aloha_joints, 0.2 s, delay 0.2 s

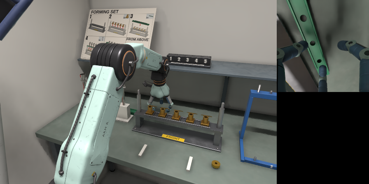R joints 4 19 80 2 55 41, 591 -32 67, 21 0 -98, 69 -71 15, 65, tips 0 -41 147, 35 20 147, -35 20 147. Torso joints 76. Base. Camera -235 -282 558, 82 37 -42, 40 -92 -3
[0.061, 0.336, 1.405, 0.027, 0.964, 0.721, 0.46, 0.000, -0.041, 0.147, 0.035, 0.020, 0.147, -0.035, 0.020, 0.147, 0.076, 0.000, 0.000, 0.000]

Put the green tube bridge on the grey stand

[-0.029, 0.395, 1.307, -0.011, 1.084, 0.322, 0.46, 0.000, -0.041, 0.147, 0.035, 0.021, 0.147, -0.035, 0.020, 0.147, 0.076, 0.000, 0.000, 0.000]
